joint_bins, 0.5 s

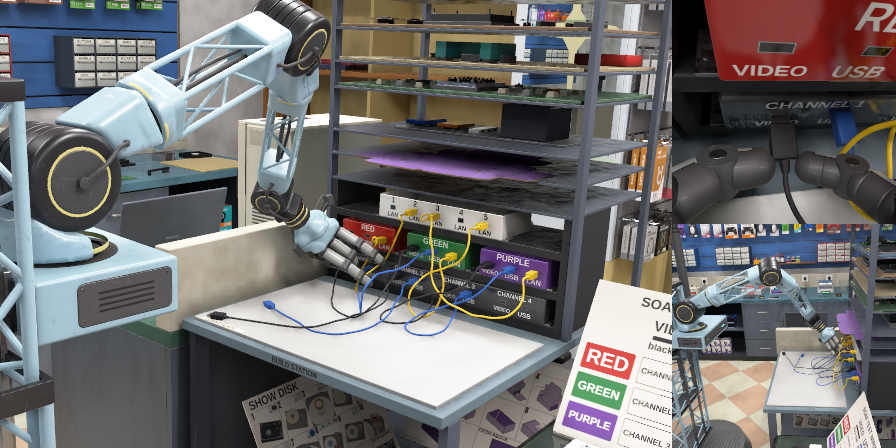R joints -3 63 32 92 65 -47 22, 906 249 53, 69 -17 -70, -9 -99 14, 13, tips 0 -18 158, 30 97 175, 0 18 161, -30 95 176. Torso joints 629. Base. Camera -443 -998 579, 71 67 -23, 69 -72 3

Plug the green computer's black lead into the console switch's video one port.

127 130 128 122 132 130 122 0 128 131 126 128 127 128 128 123 124 128 127 129 128 128 128 128
